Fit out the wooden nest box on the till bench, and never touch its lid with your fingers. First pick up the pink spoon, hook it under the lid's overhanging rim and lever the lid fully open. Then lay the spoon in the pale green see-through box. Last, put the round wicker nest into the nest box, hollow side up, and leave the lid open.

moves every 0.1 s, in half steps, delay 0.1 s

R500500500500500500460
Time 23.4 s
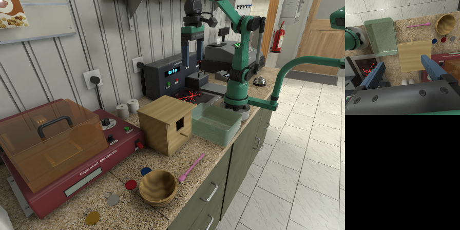C531 R516538392500600498442498419076

R498506498504486502460
R498518492510466506460
R496528488516442510500
R496536484522422514471
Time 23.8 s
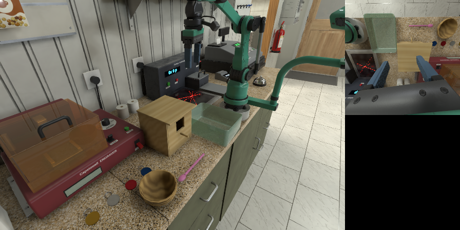C531 R515542391496600504462502407037

R496540482526412514500
R496542478530410515500
R496542476530408513500
R496540476530408513500
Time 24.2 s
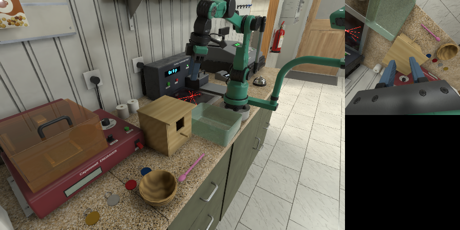C531 R515550386479596516526521406028

R496540474530406513500
R497538472530408513500
R499540472530408513500
R499540470532408511500
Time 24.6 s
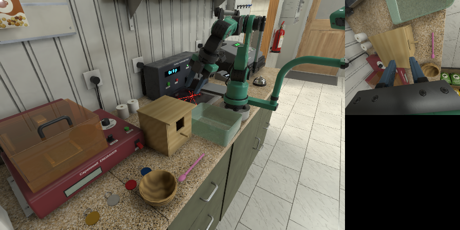C531 R514559380458589515575544450028

R501542470532410511500
R501546468534408513500
R501548470534408513500
R503550470534408511500
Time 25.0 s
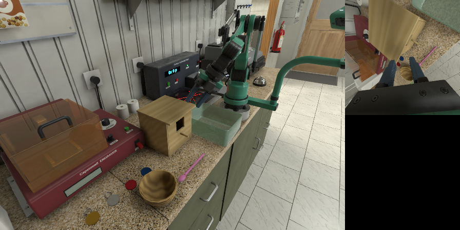C531 R514569374444583502582555517028

R503552470534408513500
R505554472536408515500
R504554474536408515500
R506556476536410515500
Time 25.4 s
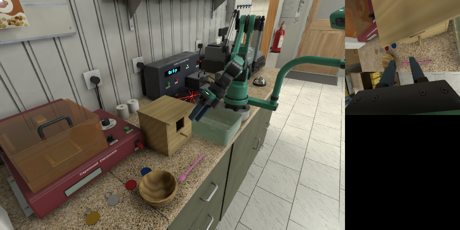C531 R515580368440579483543549576028

R506558478538410515500
R508558482538410517500
R506554484534414517500
R506554486532418517500
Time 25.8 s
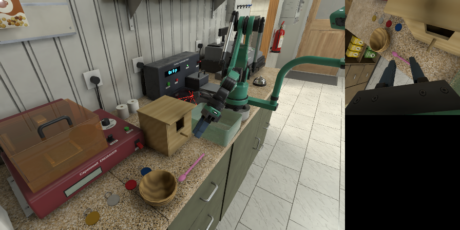C531 R516593364448578467481527594028

R506552488530420519500
R506546490524426520500
R506538494520436520500
R504526496514452516500
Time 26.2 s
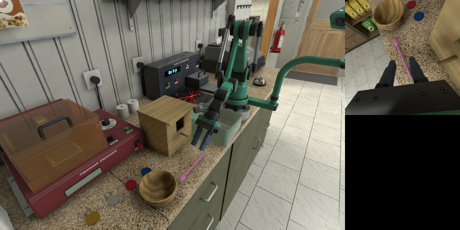C531 R518603362457579455432505573028

R502514498508472510500
hold
hold
R500502498
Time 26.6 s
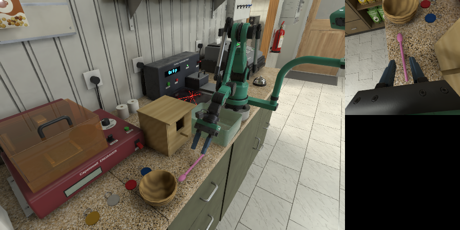C531 R518605361459578453424499564028

R494518492
R488532486
R486538484
R488538486
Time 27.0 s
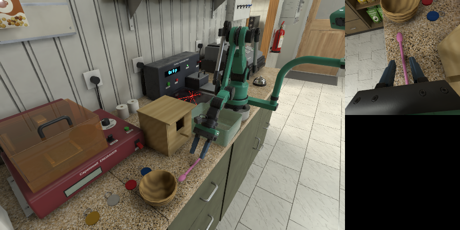C531 R516610359459578453424499565028

R492532492
R496524496
R498514500
hold
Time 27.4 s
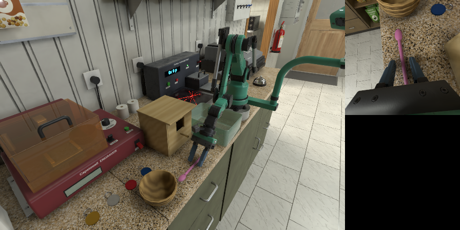C531 R515616358459578453424499565028

R500500500
hold
R500500500500500500472
hold
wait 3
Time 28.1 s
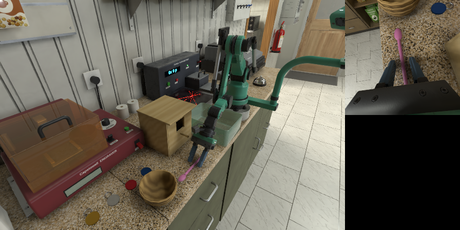C531 R515616358459578453424499565010

hold
R500494500
R504474500500502500500
R510454504500508500500
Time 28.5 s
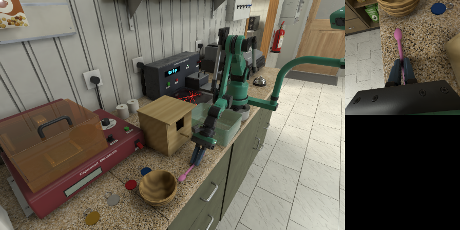C531 R515615358459578453424499565006

R524440516500522502500
R535436529502536506500
R545434537500546508500
R549434543496550510500
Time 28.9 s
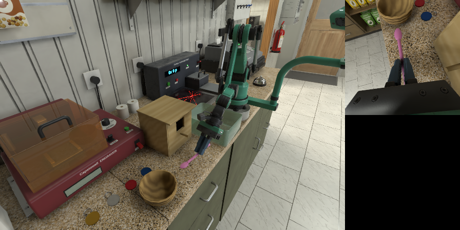C531 R521602362449578463438497578006

R545440547494552512500
R541446551494554512500
R533462551492556514500
R521482544492550514500
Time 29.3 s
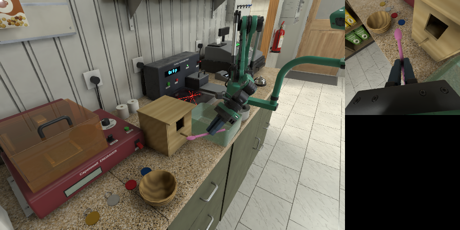C531 R530589372432571482472497596006

R513494534494540514500
R508498524496528510500
R504500512496514504500
R502500504498506502500
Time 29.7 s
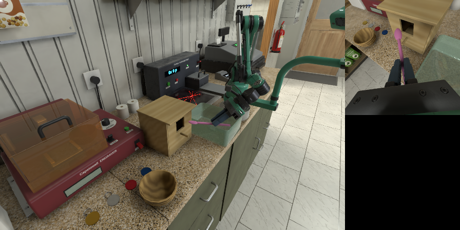C531 R533588379423564498498500600006

R500500500
hold
R498500500
R486500506
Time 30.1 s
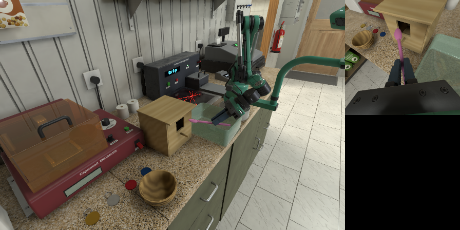C531 R533588379423564499499500600006

R476498514
R476490516
R480480512
R488468504500502500500
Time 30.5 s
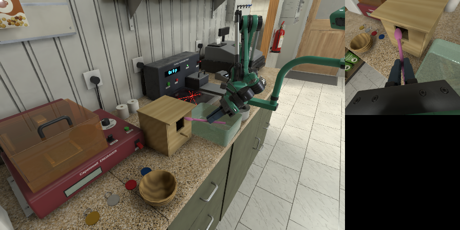C531 R528586382423564499499500600006

R492456500500506500500
R492444498500512498500
R486436498500516498500
R478426504500520500500
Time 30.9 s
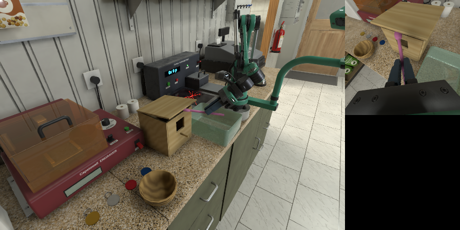C531 R526574381425565505507500600006

R468422509500522500500
R458420515500522498500
R452424521500524498500
R443430527500524500500
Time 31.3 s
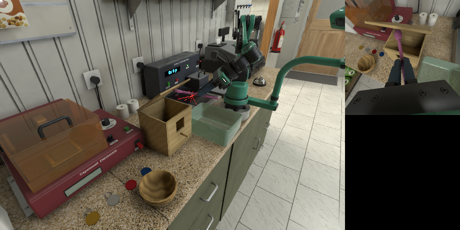C531 R518558384428567517523500597006

R435438531500524500500
R435454533500522500500
R437468533500520500500
R445482529500516500500
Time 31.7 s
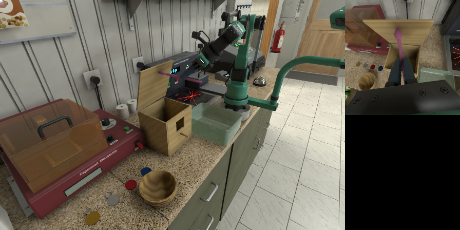C531 R504547391432567529539500592006

R454490525500514500500
R466496519500510500500
R472498515500508500500
R478500514500506500500
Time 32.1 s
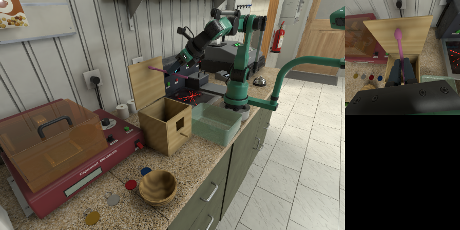C531 R496546396435568534546500589006

R480500512498506500500
R488500508
hold
hold
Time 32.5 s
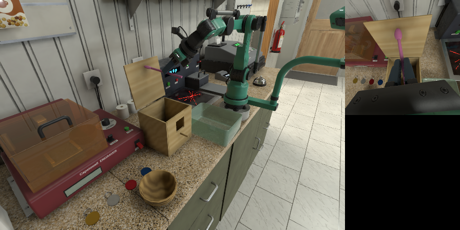C531 R493546398436568535549501587006

hold
R520518494498506498500
R542536489494514496500
R564552489492520496500
R580564494490526496500
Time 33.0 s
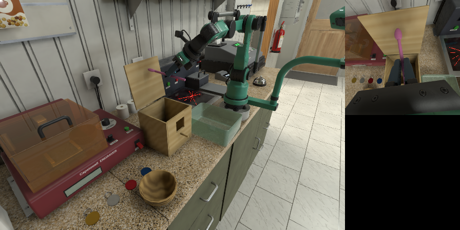C531 R499551396439570538554502584006

R582572500490528494500
R580576506490528492500
R576582511490530492500
R572586517490532492500
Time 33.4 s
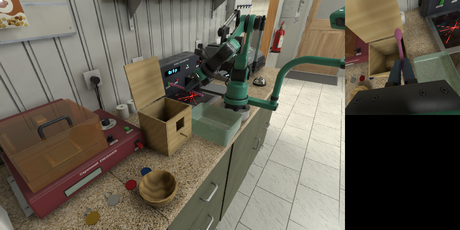C531 R516567397450575544570505571006

R568588521490532492500
R564590521490532492500
R562592519490532490500
R560592519488532490500
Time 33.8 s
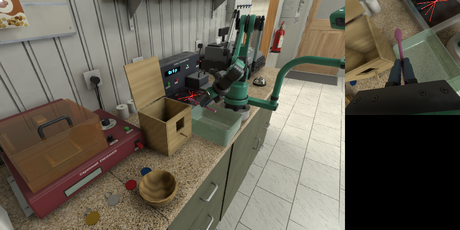C531 R530586401465580548585506552006

R554584519490530492500
R544574517492524492500
R530562511496516494500
R516548506498508498500
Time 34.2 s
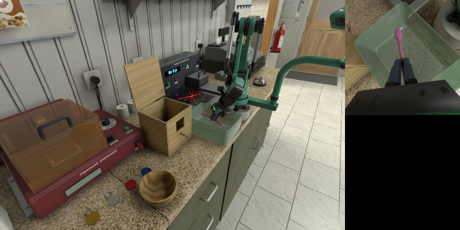C531 R541603405480585548594503534006

R506540504
R502532502
R500518500
hold
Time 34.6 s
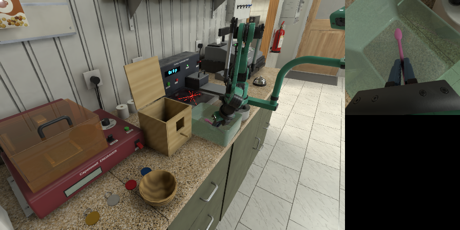C531 R542611406481586548595503532006

hold
R500500500500500500527
hold
hold
hold
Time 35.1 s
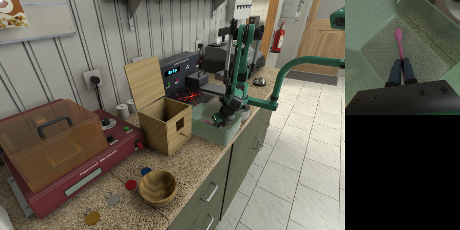C531 R542612406481586548595503532010

hold
hold
R500496500
R500476496
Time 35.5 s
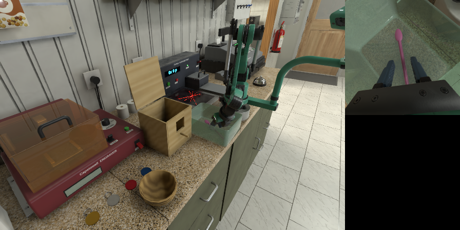C531 R542611406481586548595503532033

R498454490498500500500
R490438480490494506500
R483432472482486512500
R479438468478482514500
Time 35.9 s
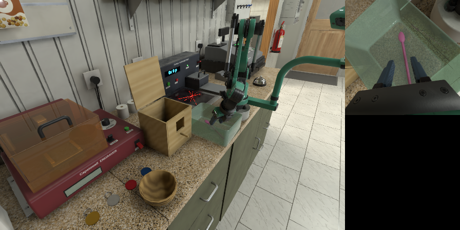C531 R541601402478587543594507535033

R473446463474480515500
R467462453472480513500
R461472439472480513500
R451486425472480513500
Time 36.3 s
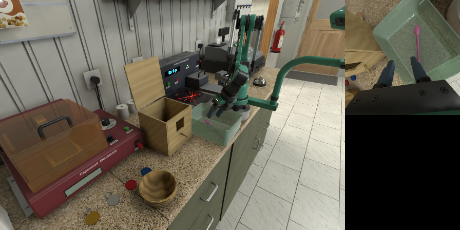C531 R535591394464591522586523545033

R444498415472480511500
R438508411474482512500
R438514411476482512500
R440516411476482512500
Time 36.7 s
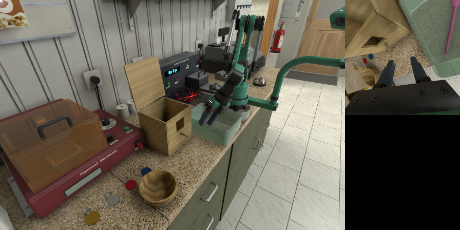C531 R523591376455589499577540550033

R438518407474482512500
R438522409472482509500
R440524413474482510500
R440526419474482512500
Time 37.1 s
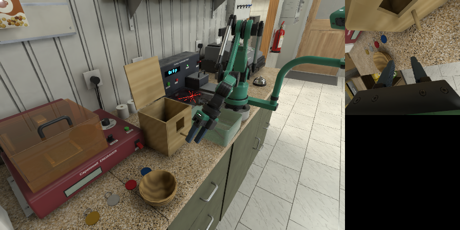C531 R509595356450583476567555550033

R443526425474484514500
R455522443480488512500
R471516463486492508500
R484508484
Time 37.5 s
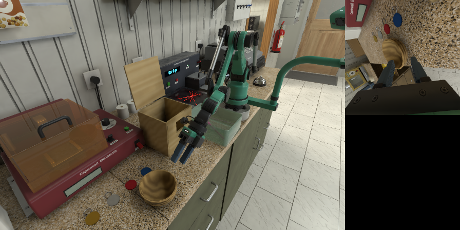C531 R499599342447573458556568547033

hold
R500502498
hold
hold
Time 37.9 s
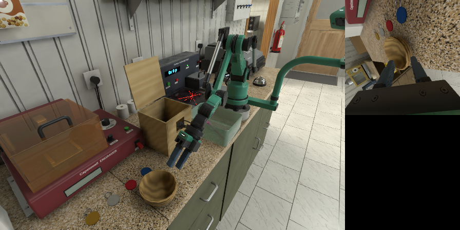C531 R497600341446572456556569546033

R494518496
R488538490
R484544488
R484540488
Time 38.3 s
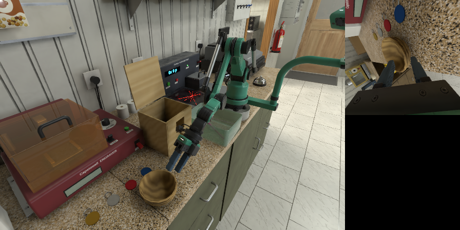C531 R496605339446572456556569546033

R486532490
R488524492
R494514496
R498504498
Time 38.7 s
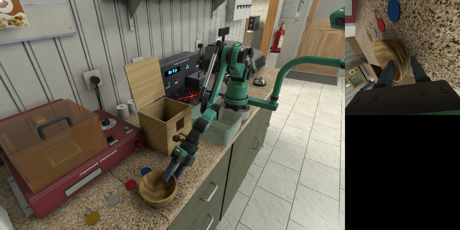C531 R493612337446572456556569546033

hold
R500500500
R500500500500500500466
hold
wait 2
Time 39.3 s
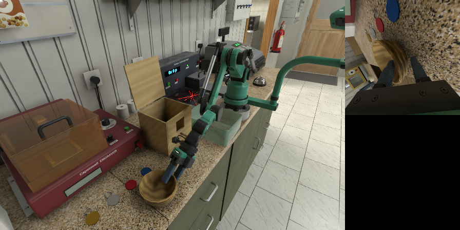C531 R493612337446572456556569546033

hold
hold
R500496500
R504478504
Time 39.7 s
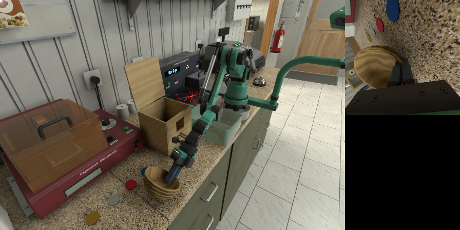C531 R493612337446572456556569546002

R506456508502502496500
R512436514506506488500
R518424522510512480500
R519420530512516476500
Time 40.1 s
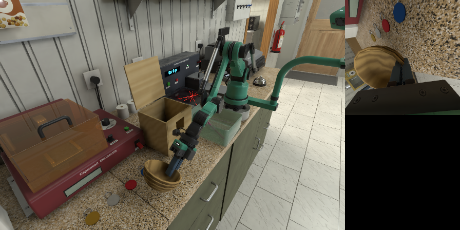C531 R495601339450577460561564546002

R517420538514516474500
R511420548515516472500
R505420556515516472500
R503426564515516472500
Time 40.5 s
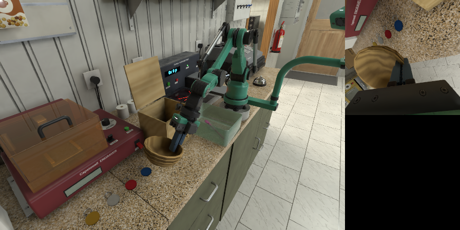C531 R498584348462589474578546544002

R503432570515516472500
R503440576515516470500
R505452576515516470500
R507462578515514470500
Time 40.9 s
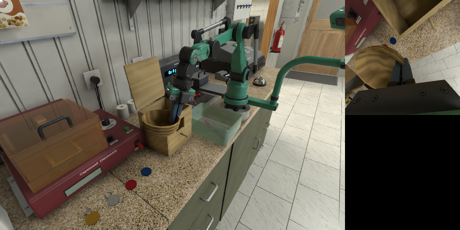C531 R499570364480597488590523537002

R506470580515514470500
R505482576515514470500
R505488578515514470500
R505492574515514472500
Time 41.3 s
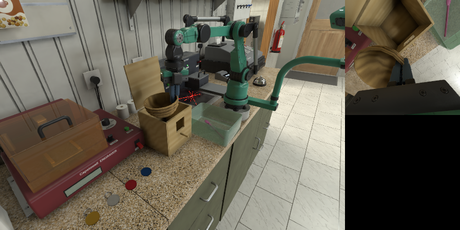C531 R500564380501600499596499529002

R505494568512512474500
R505496550508508478500
R503496536506506484500
R502498520504504492500
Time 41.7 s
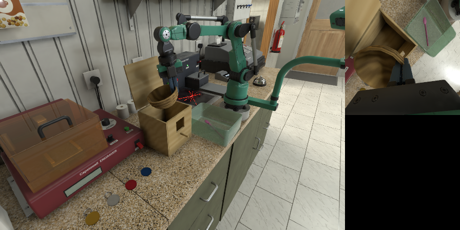C531 R501563393519598506596480520002

hold
hold
hold
R498522502500500504500
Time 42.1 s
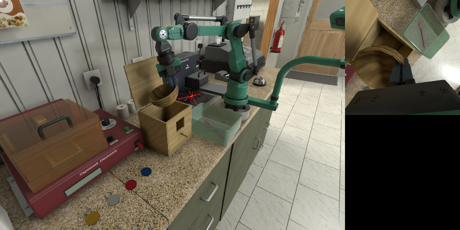C531 R501563395521597507596478519002

R498542506502500506500
R498554508504500506500
R498558506504500506500
R498562504
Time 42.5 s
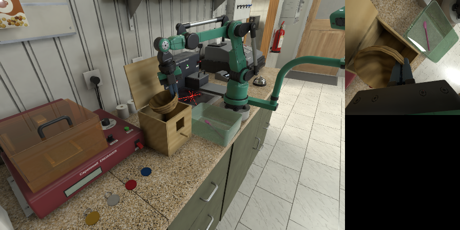C531 R501573396517598509597481518002

R498568504502500502500
R498568502504500500500
R498572500504500498500
R496570500
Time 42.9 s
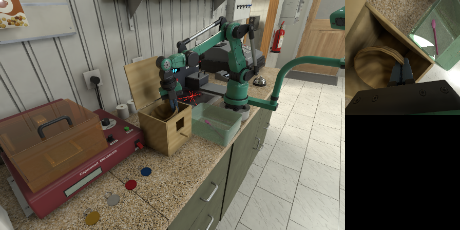C531 R500588397517598511597481518002

R496564500502498498500
R498554500502498498500
R498544498
R498532498
